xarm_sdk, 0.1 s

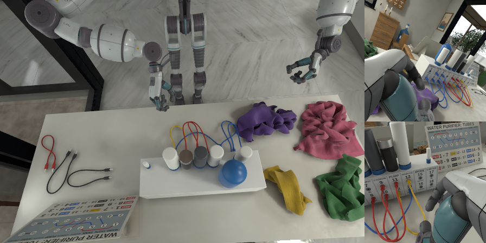R 578 -114 170, 30 45 -84, 84 -55 0, 12, tips 24 35 133, 26 81 136, 9 55 93. L 476 479 190, 8 -90 -43, -98 -1 -18, 11, tips 24 -36 133, 26 -81 135, 9 -55 93. Base. Camera 1055 -42 970, -43 -2 -90, 6 100 -5
right.set_servo_cartesian([578.0, -113.6, 169.9, 179.8, -32.7, 56.8])
right.set_gripper_position(85)
right.move_thumb(24.1, 35.4, 133.1)
right.move_index(25.8, 80.8, 135.8)
right.move_middle(8.5, 54.6, 92.7)
left.set_servo_cartesian([476.3, 478.9, 189.6, -156.7, -62.4, -110.5])
left.set_gripper_position(79)
left.move_thumb(24.3, -36.1, 133.1)
left.move_index(25.9, -80.5, 135.1)
left.move_middle(8.8, -54.6, 93.0)
base.move(0.0, 0.0, 0.0)

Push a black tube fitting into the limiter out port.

right.set_servo_cartesian([545.1, -135.4, 174.3, 180.4, -31.8, 66.1])
right.set_gripper_position(86)
right.move_thumb(23.5, 35.6, 133.1)
right.move_index(25.9, 80.3, 135.8)
right.move_middle(8.5, 54.3, 92.5)
left.set_servo_cartesian([476.1, 479.0, 188.8, -156.9, -62.4, -110.4])
left.set_gripper_position(81)
left.move_thumb(24.3, -36.0, 133.1)
left.move_index(25.5, -80.4, 135.1)
left.move_middle(8.8, -54.6, 93.1)
base.move(0.1, 0.0, 0.0)
